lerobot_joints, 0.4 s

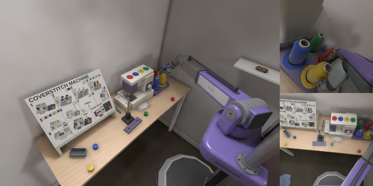R joints 38 82 194 26 -56 -51, 680 -399 136, -2 -2 -100, 100 4 -2, 62, tips 15 8 122, 24 85 123, 6 86 123, -8 29 70, -18 31 62. Torso joints 694. Base. Camera 203 705 921, 41 -63 -66, -79 -61 8
{"j1.pos": 38.4, "j2.pos": 82.0, "j3.pos": 193.9, "j4.pos": 26.4, "j5.pos": -56.0, "j6.pos": -51.0, "grip.pos": 67, "thumb_x.pos": 14.9, "thumb_y.pos": 7.9, "thumb_z.pos": 122.1, "index_x.pos": 23.8, "index_y.pos": 85.3, "index_z.pos": 123.1, "middle_x.pos": 6.2, "middle_y.pos": 85.5, "middle_z.pos": 123.0, "ring_x.pos": -8.0, "ring_y.pos": 29.2, "ring_z.pos": 70.0, "little_x.pos": -17.6, "little_y.pos": 30.8, "little_z.pos": 62.2, "t1.pos": 693.5, "forward.pos": 0.0, "left.pos": 0.0, "turn_left.pos": 0.0}

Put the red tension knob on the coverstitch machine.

{"j1.pos": 38.4, "j2.pos": 84.1, "j3.pos": 190.2, "j4.pos": 25.8, "j5.pos": -57.8, "j6.pos": -49.9, "grip.pos": 67, "thumb_x.pos": 14.9, "thumb_y.pos": 8.9, "thumb_z.pos": 122.1, "index_x.pos": 23.8, "index_y.pos": 85.7, "index_z.pos": 123.1, "middle_x.pos": 6.2, "middle_y.pos": 86.4, "middle_z.pos": 123.0, "ring_x.pos": -9.2, "ring_y.pos": 31.6, "ring_z.pos": 77.8, "little_x.pos": -17.9, "little_y.pos": 32.9, "little_z.pos": 67.6, "t1.pos": 693.6, "forward.pos": 0.0, "left.pos": 0.1, "turn_left.pos": 0.0}
